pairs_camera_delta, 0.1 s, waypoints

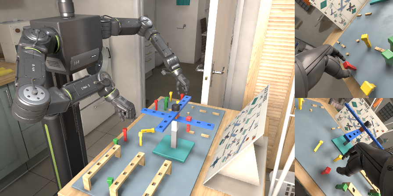R -85 93 995, 3 90 44, 98 7 -19, 15, tips 13 19 104, 13 59 106, 6 36 62, -9 33 56, -18 33 50. L 203 -23 1360, 1 90 43, -74 -28 61, 20, tips 12 -17 104, 13 -62 105, 5 -37 62, -8 -34 56, -18 -33 50. Base. Camera 1476, -2 -90 -43

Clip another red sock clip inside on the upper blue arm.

R: position x=-14 y=+15 z=+19 rotation rx=-0.7 ry=-1.3 rz=-0.2 thumb thumb_x=+0 thumb_y=+0 thumb_z=+0 index index_x=+0 index_y=+0 index_z=+0 middle middle_x=+0 middle_y=+0 middle_z=+0 ring ring_x=+0 ring_y=+0 ring_z=+0 little little_x=+0 little_y=+0 little_z=-1 | L: position x=+0 y=+0 z=+0 rotation rx=-0.4 ry=-0.7 rz=-0.4 grip=-1 thumb thumb_x=+0 thumb_y=-1 thumb_z=+0 index index_x=+0 index_y=+0 index_z=+0 middle middle_x=+0 middle_y=+0 middle_z=+0 ring ring_x=+0 ring_y=+0 ring_z=+0 little little_x=+0 little_y=+0 little_z=+0 | base forward=+0 left=+0 turn_left=+0.0
